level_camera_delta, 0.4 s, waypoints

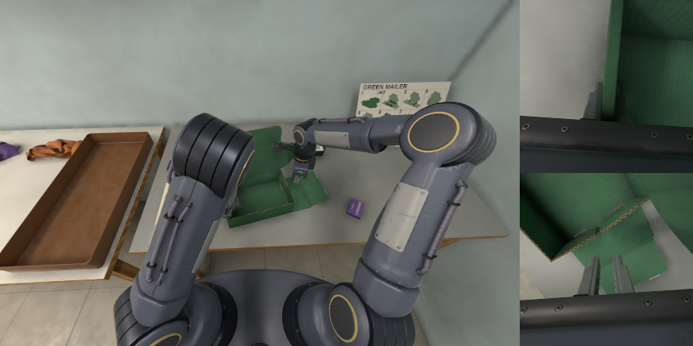R 142 604 446, 0 100 0, 20 0 98, 16. L -133 700 372, -11 92 38, 96 0 27, 9. Base. Head 0 52. Camera 721, 0 79 61, 100 0 0

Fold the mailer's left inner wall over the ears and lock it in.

R540502512500553500493 L501505501503500501498 B500500500 E500500
